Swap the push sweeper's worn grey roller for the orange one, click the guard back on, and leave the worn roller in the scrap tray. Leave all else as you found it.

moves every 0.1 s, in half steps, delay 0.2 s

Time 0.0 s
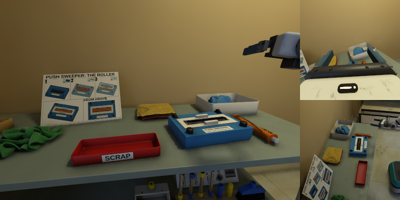C515 R590496356511506599598516488110e604426236

hold
B504500500
B513500500
B525500500
B535500500
B542500500
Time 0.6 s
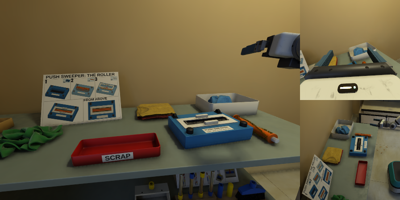C515 R590496359511506599598516489110e604426238

B545500500
B544500500
B539500500
B529500500
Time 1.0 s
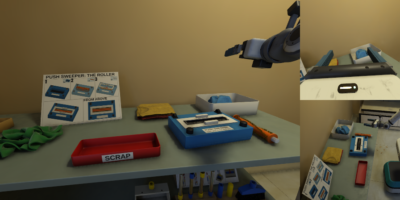C515 R585496376511507599598516488110e600426253

B516500500
hold
hold
hold
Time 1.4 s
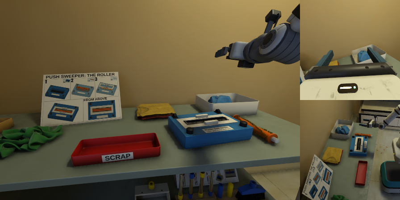C515 R582496386511507599598516488110e597426265

hold
hold
R501496495497502511500
R500492488494504522500
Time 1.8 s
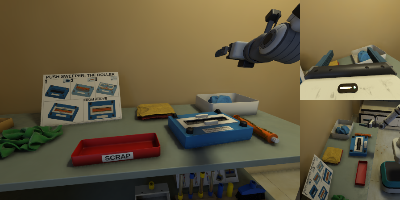C515 R582496386511506599598516488110e597426265

R501484478490504536500
R501482474488506544500
R502478471485508555500
R501476469484510560500
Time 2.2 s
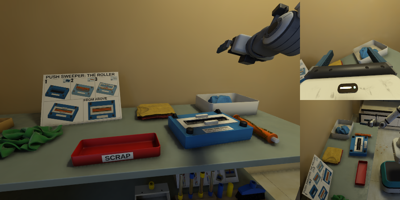C515 R583494383511513599593533485110e598426260

R500476468481510564500
R500478468480512562497
R499480470480514562500
R498482473482516561496
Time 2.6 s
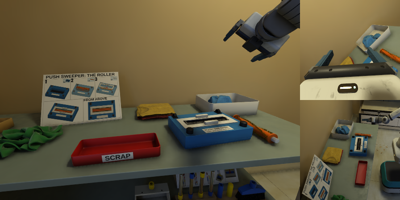C515 R583490376509529595571566474110e604428245

R499486475481518559500
R499488478482518557500
R496490481481520555500
R496496481478522554500
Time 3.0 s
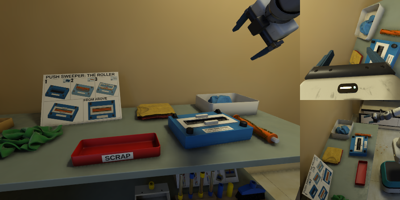C515 R583486371504543590534584458106e606431235

R494498482476526555500
R494500482477528557497
R494502485476530555500
R495504487475530553500
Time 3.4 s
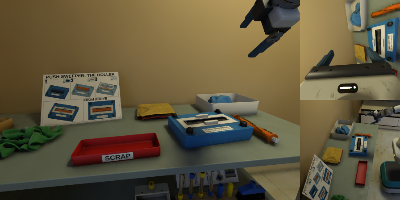C515 R582485367499556583493583444106e606432231

R495506491473532553500
R493508492473534553500
R493512495472536548500
R493514495471538547500
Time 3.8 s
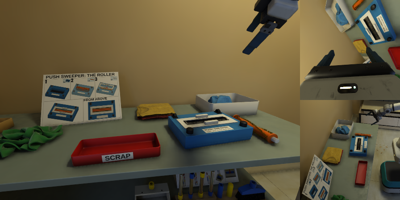C515 R581486365493568573452562438103e604431232

R493516500470540545500
R494518501470540545500
R492522502469540543500
R491524505468542541500
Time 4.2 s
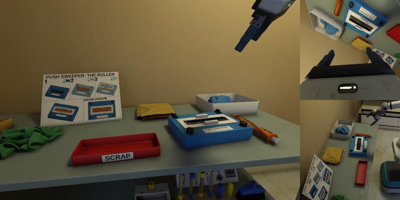C515 R579489364487578561421528446103e602430236

R491528508466544538500
R490530510465544536497
R490532510466544533500
R489532513465546532500
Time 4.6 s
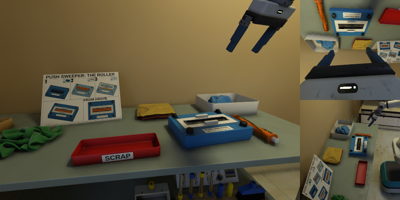C515 R578494365479585548405493471103e599428245

R490536515464546530500
R489538518461546529500
R489542520462546526500
R488544523461548525500
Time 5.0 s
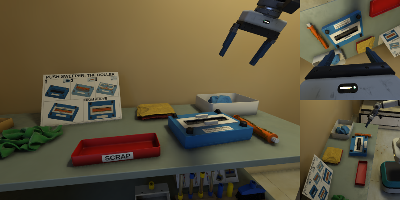C515 R575501368473590534405468507100e598427256

R489546525459548521500
R487548526458548520500
R486552529459548517500
R486554531458548515500
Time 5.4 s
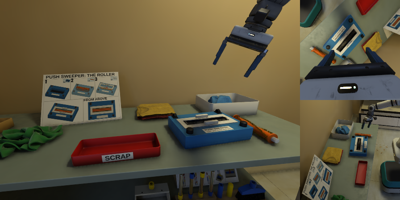C515 R573510373466592518421461548100e597427272

R487556533457548513500
R485558534456548512500
R485558534456548512500
R486558536458546511500
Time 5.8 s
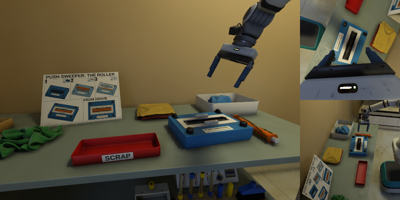C515 R570521379460592503447474581100e597430290

R489560529466538508500
R491562521476528507500
R495554512487516505500
R499540505
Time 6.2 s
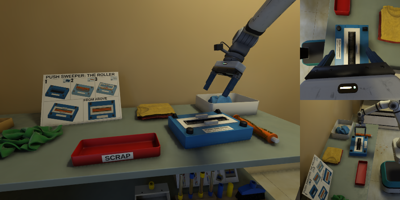C515 R568533386453588491475496597100e597437308

R500522500498502501500
R499508498
hold
hold
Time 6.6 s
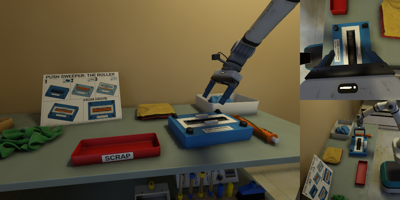C515 R567540387450586490479500598100e597441314

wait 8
R491510501
R479522500
R469540499
R469550499
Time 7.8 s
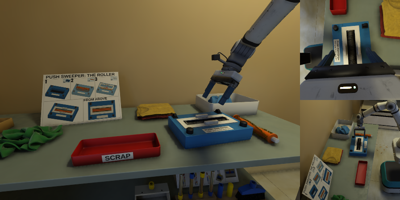C515 R567541387450586490480500598100e597441314

R476558498
R483558498
R493550500
R497542499
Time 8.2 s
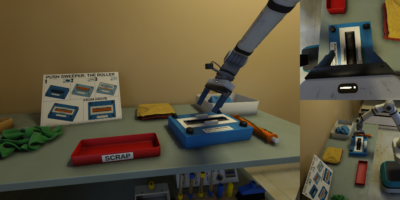C515 R561551387450586489480500598100e594444319

R500532500
R500524500
R500512500
hold
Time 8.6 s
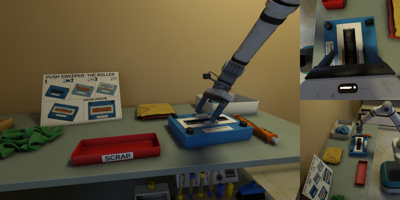C515 R560560387450586490480500598100e594448324

hold
R502500499500502500460
R502500499500502500460
R500500500500500500460
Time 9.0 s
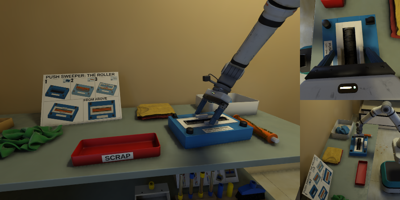C515 R560562387450586490480500598100e593448325

R500498500500500500460
R500500500500500500490
R500500500500500500490
R500500500500500500490
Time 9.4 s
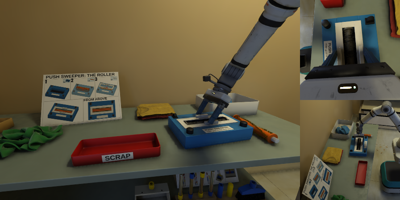C515 R560562387450586490480500598083e594448324

hold
hold
hold
hold
R500492500
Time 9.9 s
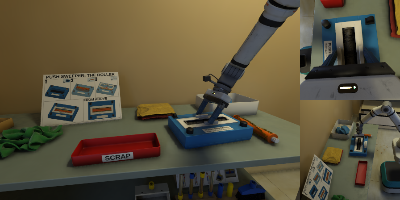C515 R560562387450586490481500598083e594448324

R500482500
R500464500
R500456500
R500458500
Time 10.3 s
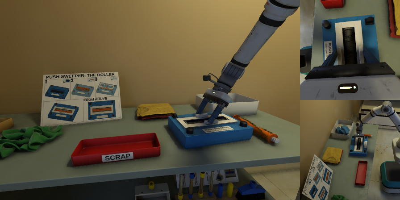C515 R560560387450586490481500598083e594448324

R499466498
R499480498
hold
hold
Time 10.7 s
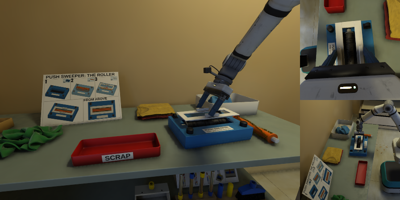C515 R560552387450586490481500598083e594445320

hold
R489490502
R473480502
R446482503500504500500
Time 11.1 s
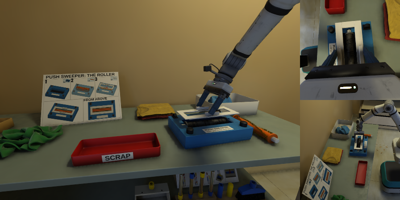C515 R560551387450586490481500598083e594444319

R422492506500506500500
R400498507500508500500
R388500509500508500500
R384498507500508500500
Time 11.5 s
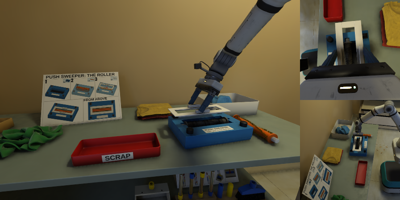C515 R550549388450586491483500598083e590444318

R385500509500508500500
R385498509501508502500
R384500507501508502500
R385500509501510502500
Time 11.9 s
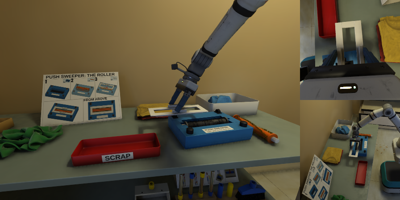C515 R524549390450587494489501599083e579447320

R384500507500510500500
R385498509500508500500
R385498509500508500500
R385498509501508502500
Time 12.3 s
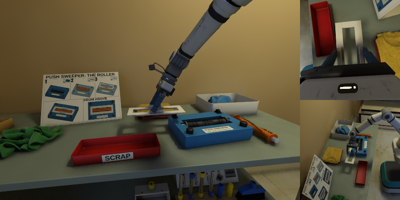C515 R500549391450587497495501600083e568451321

R385498509503508501500
R383500510503508501500
R383500510501510502500
R385500509501510502500
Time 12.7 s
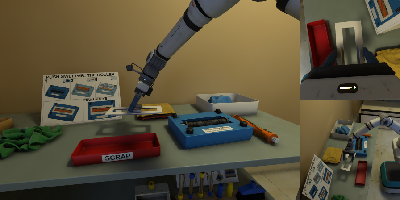C515 R477549393450587500500500600083e556459324

R387500508501508502500
R394510508500508500500
R407526507500506500500
R433546504501504502500
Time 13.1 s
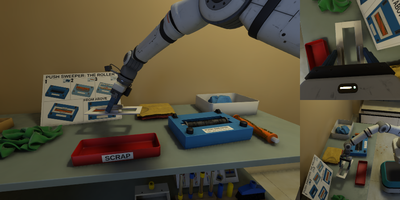C515 R453549395450587503506500600083e543471326

R458560503501504502500
R480570502
R494572501
R500564500
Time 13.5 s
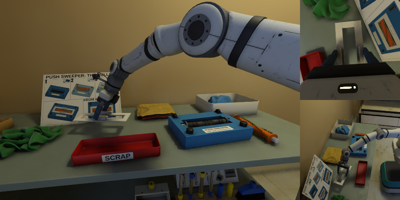C515 R441559396450587505510500600083e534486328

R503550501
R503536501
R502526499500500500515
R500512500
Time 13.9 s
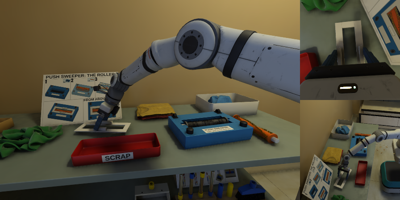C515 R440571396450586505510500600083e532492330

hold
hold
R502500499
hold
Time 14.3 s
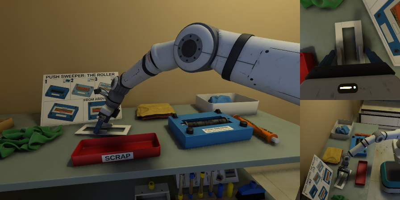C515 R440574396450586505510500600098e532494330

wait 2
R500480500
R500458500
R502432499
R508418498500498500497
R531410498
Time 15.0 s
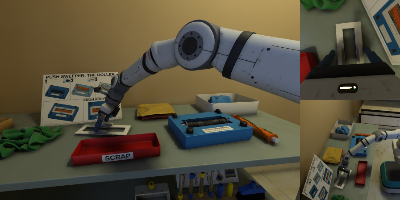C515 R441570396450586505510500600098e532492330

R558412497500496500500
R585436495500494500495
R604466493500492500491
R614490494499492498500
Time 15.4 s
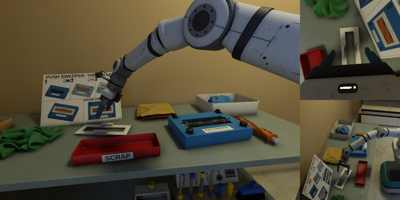C515 R446553396450586504509500600095e537480327

R619496494499492498495
R616500493499492498500
R618500492500492500496
R618500492500490500500
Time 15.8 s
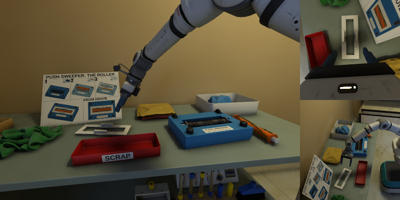C515 R469549394450586502503500600081e550464325

R618500492499490498495
R616500493499492498500
R616500493497492499495
R616498493500492500500
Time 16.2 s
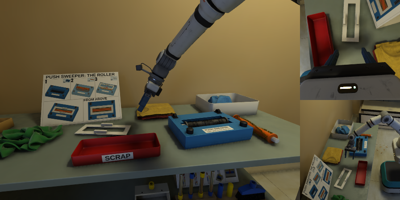C515 R492549393449586499497499600072e563454322

R617500495499492498496
R616500493499492498500
R617500495499492498495
R616500493500492500500
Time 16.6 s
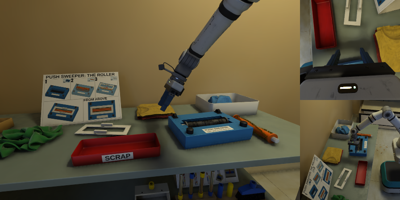C515 R516549391450586496492500600063e575448320

R618500492500490500495
R616500493499490498500
R612500493499492498500
R598500494499494498500
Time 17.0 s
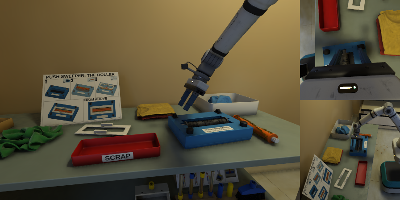C515 R540549390450586493486499599053e585445319

R580502495500494500497
R552510498
R527518498
R511514498
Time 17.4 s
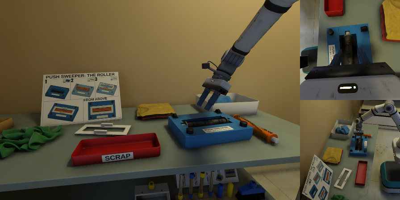C515 R560549388450586491481500598050e594444319

hold
hold
hold
R496516500
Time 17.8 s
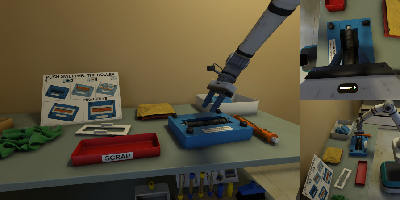C515 R564551388450586490480500598050e596445320

R493532500
R493550500
R496558500
R499556498
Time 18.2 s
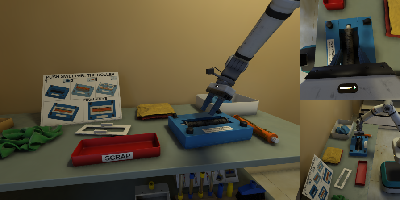C515 R563556388450586490480500598050e595446321

R499546498
R501534497
R500526500
R500516500
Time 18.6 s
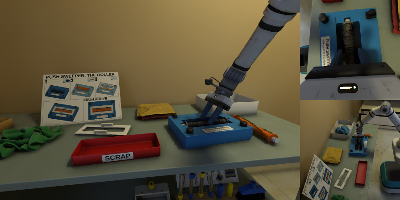C515 R563566388450586490480500598050e595450327

hold
hold
R500498500500500500460
R500498500500500500460
R500498500500500500460
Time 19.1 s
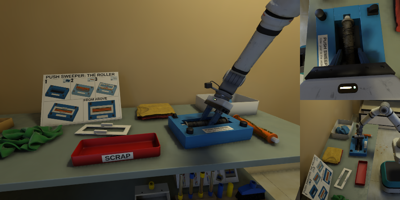C515 R562569388450586490480500598050e595452329

R500500500500500500460
hold
hold
R501482502
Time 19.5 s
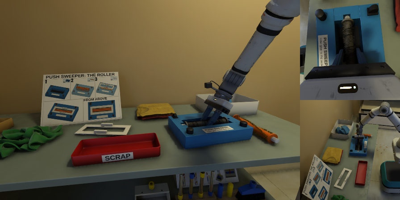C515 R562569388450586490480500598040e595452329

R500460500
R497434499
R489418497
R472410491
R448414482502500499500
